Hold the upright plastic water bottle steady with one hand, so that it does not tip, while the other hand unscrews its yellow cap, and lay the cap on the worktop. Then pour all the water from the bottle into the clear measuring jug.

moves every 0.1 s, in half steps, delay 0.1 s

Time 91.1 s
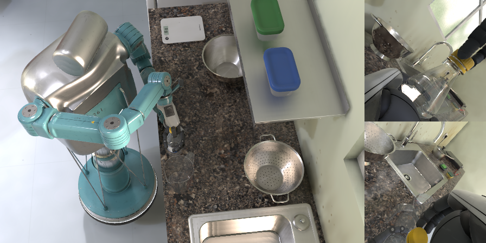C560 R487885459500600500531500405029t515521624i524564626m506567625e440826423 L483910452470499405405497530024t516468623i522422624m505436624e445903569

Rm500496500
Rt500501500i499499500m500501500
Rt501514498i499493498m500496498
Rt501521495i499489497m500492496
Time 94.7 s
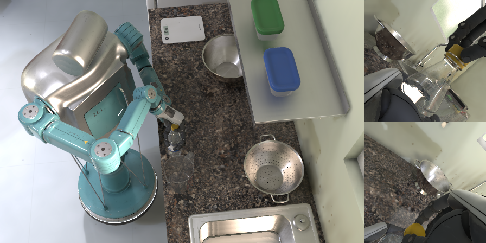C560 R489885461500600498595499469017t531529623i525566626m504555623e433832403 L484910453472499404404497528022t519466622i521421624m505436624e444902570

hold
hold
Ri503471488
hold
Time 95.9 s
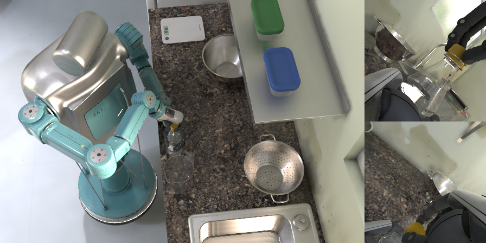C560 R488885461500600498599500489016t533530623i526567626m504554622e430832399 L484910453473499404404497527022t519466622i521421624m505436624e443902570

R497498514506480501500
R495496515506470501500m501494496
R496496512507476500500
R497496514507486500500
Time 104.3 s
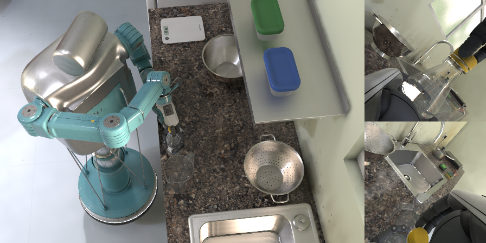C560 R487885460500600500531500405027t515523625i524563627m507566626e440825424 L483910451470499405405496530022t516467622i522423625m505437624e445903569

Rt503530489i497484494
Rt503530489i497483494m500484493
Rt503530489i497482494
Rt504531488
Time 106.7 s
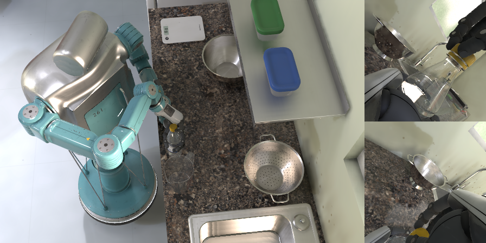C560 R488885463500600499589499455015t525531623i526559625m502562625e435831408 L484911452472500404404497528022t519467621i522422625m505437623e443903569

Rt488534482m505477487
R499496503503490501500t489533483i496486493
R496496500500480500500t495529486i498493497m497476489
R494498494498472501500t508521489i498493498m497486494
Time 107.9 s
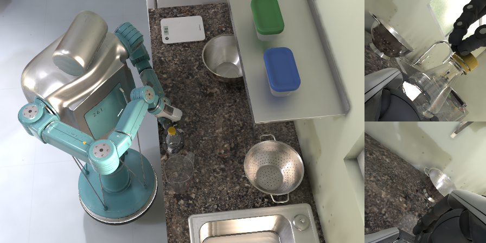C560 R487884464500600500598500479000t514542624i524551625m507559626e432831402 L483911450470500405405497530022t517467622i522423625m505437623e445903568

R502480499t501482501i501517502m500513501
R500472496t501474501i501526501m500518500
R498472489t500478500i500519499m499517498
R498480478i499514498m500510499
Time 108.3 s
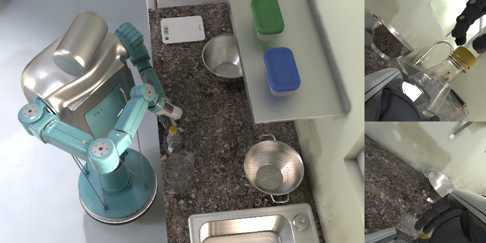C560 R487881464500600500598500478025t515527625i525566627m507570626e432829403 L483911451470500405405497530023t519467622i521422625m505437623e445903568

R498488471500504500500
R499496479500520500500i500504500
R499500491500540500500
R500500500500564500500
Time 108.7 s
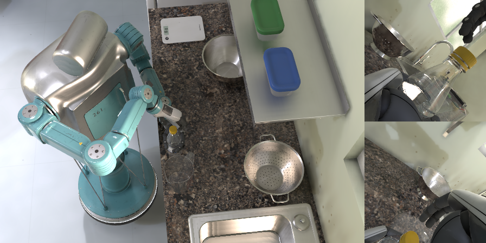C560 R487877459500600500596500472050t515515624i524579625m507579625e430827400 L483911451470500405405497530023t519467622i521422625m505437623e445903568

R501500502500584500500e537488572
R501500502500592500500e536480579
R500500500498590501500e528474580
R500500500498576501500
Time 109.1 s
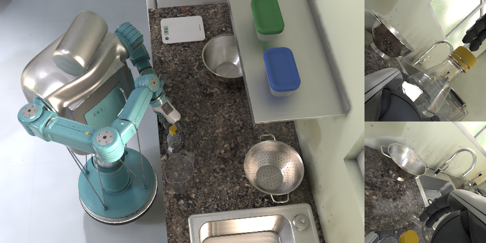C560 R487878460500600501567500426050t515514624i524579625m507579625e437824413 L483911451470500405405497530023t519467622i521422625m505437623e445903568

R500500500500554500500
R500502500500528500500
R502500499500510500500
hold
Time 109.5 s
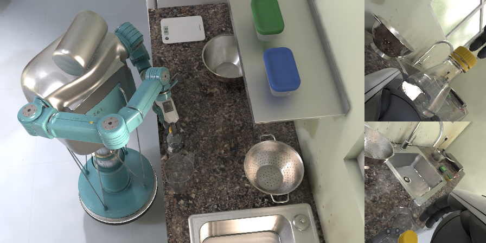C560 R487878460500600500532500405050t515514624i524579625m507579625e440823423 L483911451470500405405497530023t519467622i521422625m505437623e445903568

R500500500
hold
R500504500
R502510499
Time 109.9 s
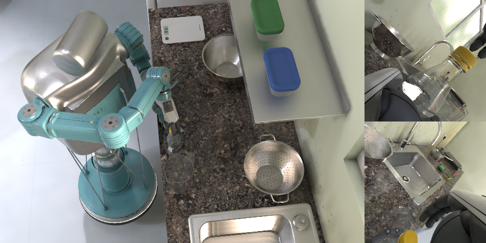C560 R487877460500600500531500405050t515514624i524579625m507579625e440823423 L483911451470500405405497530023t519467622i521422625m505437623e445903568

R503520501 L503512501t500481494
R504528502
R504530502 L501514502
R504524502
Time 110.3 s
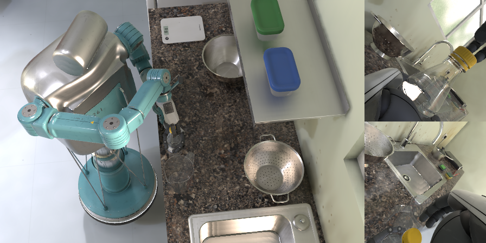C560 R487881460500600500531500405050t515514624i524579625m507579625e440825423 L484911451470500405405497530023t519467622i521422625m505437623e445903568

R503514501
R500506500
hold
hold
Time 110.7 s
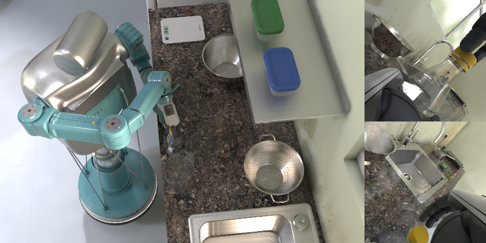C560 R487885460500600500531500405050t515514624i524579625m507579625e441827424 L483911451470500405405497530023t519467622i522422625m505437623e445903568

hold
Rt500506500i500495500m500495500
hold
Ri500495500m500495500
Rt500504500i500495500m500495500
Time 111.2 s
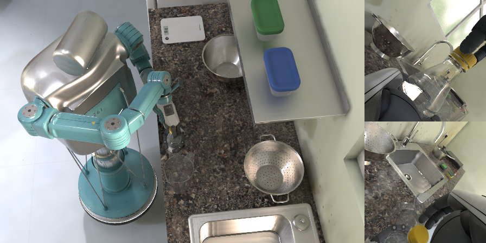C560 R487885460500600500531500405041t515519624i524575625m507575625e441827424 L483911451470500405405497530023t519467622i522422625m505437623e445903568

Rt500504500i500495500m500495500
Ri500495500m500495500
Rt500504500i500495500m500495500
Rt500504500i500495500m500495500 Lt498481493
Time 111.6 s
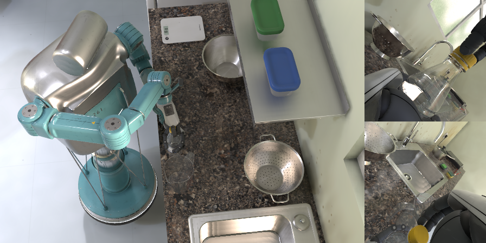C560 R487885460500600500531500405032t515523624i524570625m507570625e441827424 L483911451470500405405497530023t519467622i522422625m505437623e445903568

Rt500504500i500494500m499500500
Rt500504500i499500500m500501500
Rt500507499i499496499m500495499
Rt502521493i498488496m500487495
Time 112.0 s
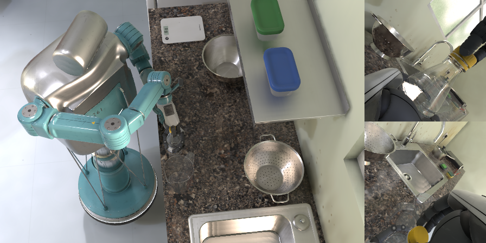C560 R487885460500600500531500405027t515526625i524568626m506569626e441827424 L483911451470500405405497530022t519466621i522422625m505437623e444903568

Rt503529489i498482494m499483493
hold
Rt503529489i497483495m499484494
Rt503530488i497483494
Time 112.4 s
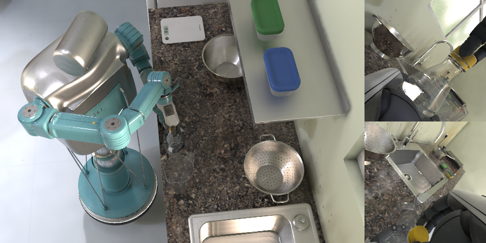C560 R487885460500600500531500405023t515528624i524566625m506567625e441827424 L483911451470500405405497530022t519467621i522422625m505437623e444903568

Rt503531487i497482494m499483493
hold
Rt504532487
R503500501500498500500t504533486i497481494m500482493
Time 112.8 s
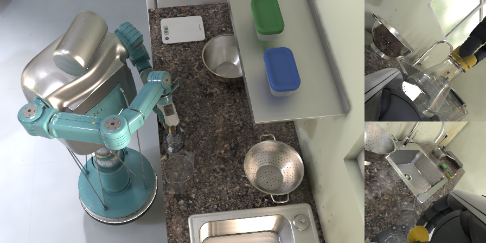C560 R487885460500600500531500405022t515529624i524565625m506566625e441827424 L483911451470500405405497530022t519467621i522422625m505437623e444903568

R503500501500486500500t504534485i497480493m500482492
R503500501500474500500m500481492
R503498501500466500500t504535484
R504498502500462500500t503539481i497478491m499480491
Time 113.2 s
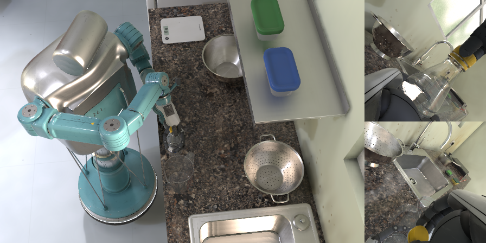C560 R487885460500600500543500410022t518528624i524565625m506566625e440826422 L484911451470500405405497530022t519466621i522422625m505437623e444903568

R505498504500460500500t501539481e491500470
R506498506502462499500t499539481e490514466
R506498506503462501500t497539481e492510472
R506498506503466501500e490502473 Lt498483495
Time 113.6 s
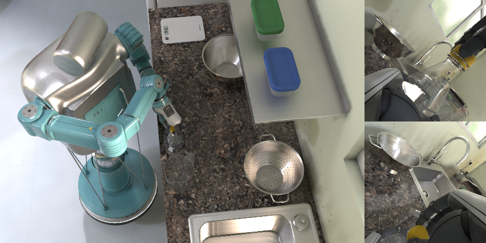C560 R488885460500600499565499424020t522529624i526565625m504564625e438826417 L484911452471500404404497529022t520466621i522422625m505437623e445903569

R505498504502478499500
Rt494538481m502484492
hold
Rt492538481
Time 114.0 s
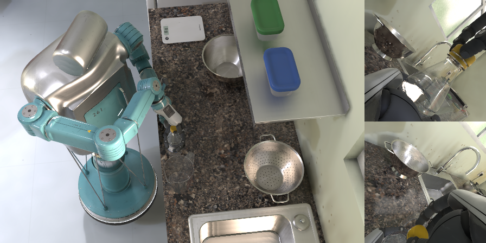C560 R488885461500600499573499432020t524529624i526565625m505563625e437827413 L484911452471500404404497529022t520467622i521422625m505437623e444903569

hold
R503498505502488499500t490538481
R505498508502476499500e495516484
R505498511502468499500e492524477 Le489506490
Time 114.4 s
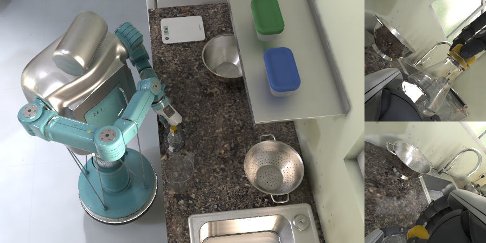C560 R488885461500600499576499435020t523529624i525564625m506564625e437827413 L484911452471500404404497529022t520467622i521422625m505437623e444903568

R505498511503464501500e490518473 L497514495
R504498509503468501500t489538481i495480492e491506479
Re495496492
Rt488538481i496482493 Le490500488
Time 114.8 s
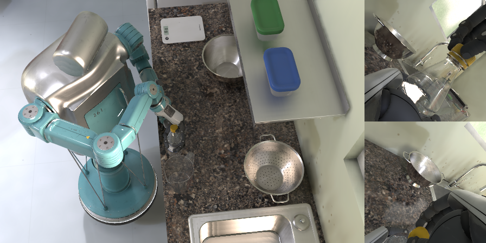C560 R489885462500600500587500451018t521530624i523561624m506566625e435830408 L484911452471500404404497529022t520467622i522422625m505437623e444904569

Rt493536482i499487495m499478490
Rt497529486i500494499m498474488
R503496493t500518493i500497500m498482493
R502492496t501492504i500502501m499502501
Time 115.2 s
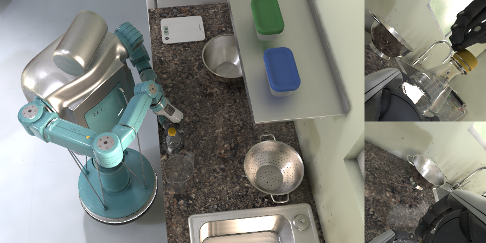C560 R489884463500600501589500453000t511551616i522547619m510558623e435830408 L483911450470500405405497530023t518467622i522422625m505437623e445903568

R503484498t502480507i501512504m498510503
R501476494t503474507i502519505m501516502
R498472489t503470506i503525505m499519501
R495478477t502475502i501525502m499519500
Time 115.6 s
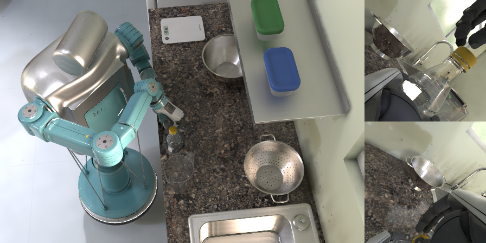C560 R489881463500600500588500453019t513531623i523561624m508570625e435828408 L483911451470500405405497530023t519467622i522422625m505437623e444903568

R490488466500504500500t501482501i500519501m498513500 L502512499
R493496474500522500500m499505500
R498498489500544500500i500505500
R503500501498572501500e528488563
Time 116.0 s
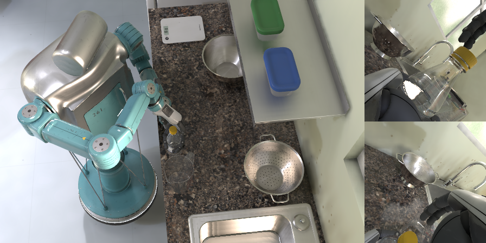C560 R487878458500600501583500444059t515510625i524583626m506585625e433826405 L483911451470500405405497530023t519467622i522422625m505437623e445903568

R503500501498590501500
R500500500498582501500e525490569
R499502498500560500500e512484549
R501500497500532500500
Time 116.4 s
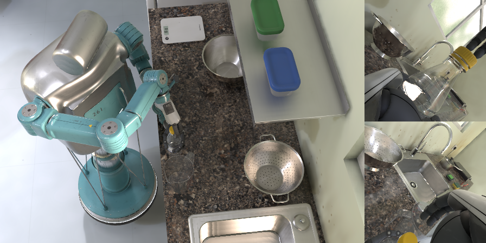C560 R487878458500600500540500408060t515509625i524584625m506584625e439825419 L483911451470499405405497530023t519467622i521422625m505437623e444903568

R502500499
R500502500
R500502500500500500500
hold
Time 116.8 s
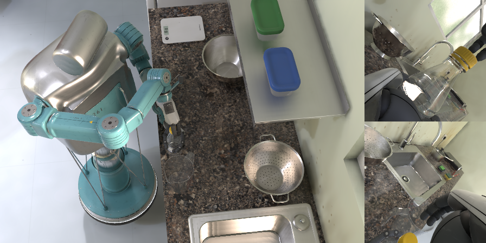C560 R487878458500600500531500405060t515509625i524584625m506584625e440823422 L483911451470499405405497530023t519467622i521422625m505437623e444903568

hold
R502506499
R502514499
R502522499
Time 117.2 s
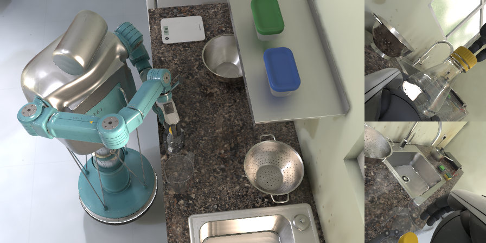C560 R487879458500600500531500405060t515509625i524584625m506584625e440823422 L483911451470499405405497530023t519467622i521422625m505437623e444903568

R502528499
R502524499
R501518497
R502510499
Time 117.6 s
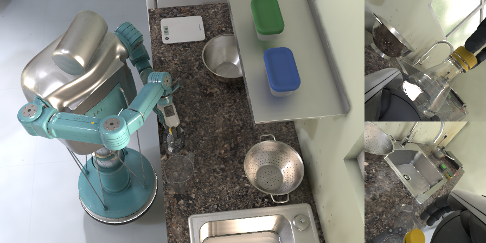C560 R487884458500600500531500405060t515509625i524584625m506584625e440826423 L483911451470499405405497530023t519467622i521422625m505437623e444903568

hold
Lt497482494
hold
hold
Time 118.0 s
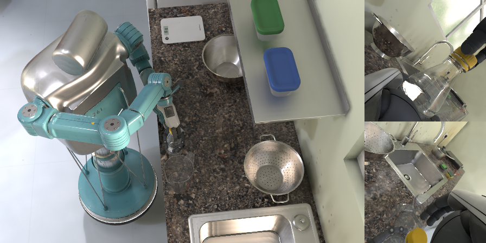C560 R487885458500600500531500405060t515509625i524584625m506584625e440826423 L483911451470499405405497530023t519467622i521422625m505437623e444903568

Rt500505500i500495500m500495500
hold
Ri500495500m500495500
Rt500504500i500495500m500495500
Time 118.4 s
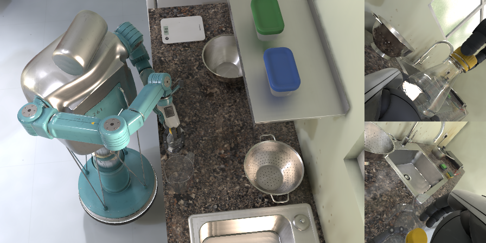C560 R487885458500600500531500405052t515513625i524580625m506580625e440826423 L483911451470499405405497530022t519467622i521422625m505437623e444903568

Rt500504500i500495500m500495500
Rt500504500i500495500m500495500
Rt500504500i500495500m500495500
Rt500505500i500495500m500495500
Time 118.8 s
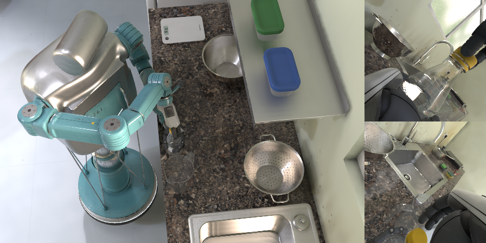C560 R487885458500600500531500405042t515517625i524574625m506574625e440826423 L483911451470499405405497530022t519467622i521422625m505437623e444903568

Rt500505500i500495500m500495500
Rt500505500i500495500m500495500
Rt500501500i500495500m500495500
Ri500495500m500495500
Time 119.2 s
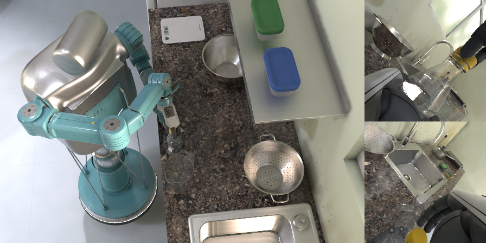C560 R487885458500600500531500405032t515521625i524568626m506568625e440826423 L483911451470499405405497530022t519467622i521422625m505437623e444903568

Ri500494500m500495500
Ri500494500m500495500
Ri500494500m500495500
Ri500499500m500497500
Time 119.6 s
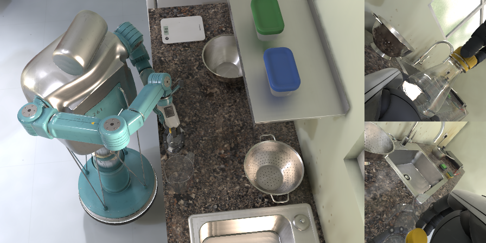C560 R487885458500600500531500405027t515520625i524562626m506562626e440826423 L483911451470499405405497530022t519467622i521422625m505437623e444903568

Rt502519495i498492497m500493496
Rt503536488i497485494m499487493
Rt505546480i496479490m499481489
hold
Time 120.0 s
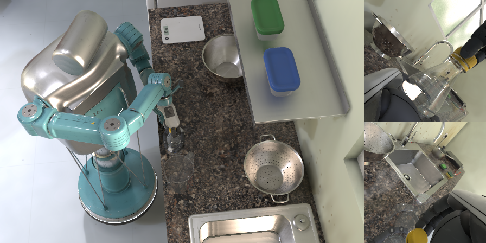C560 R487885458500600500531500405023t515523624i524561625m506561625e440826423 L483911451470499405405497530022t519467622i521422625m505437623e444903568

Ri496478490m498480489
Ri497478491
hold
hold
